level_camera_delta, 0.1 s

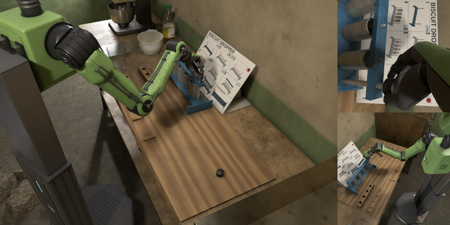R 152 748 1108, 53 81 -24, 27 11 96, 26, tips 15 27 124, 24 68 125, 6 67 125, -10 41 57. Base. Camera 969, 0 66 75, 100 0 0

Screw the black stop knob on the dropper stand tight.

R502499500517542525485t502518495i499493499m500493498r500501499 B500500500
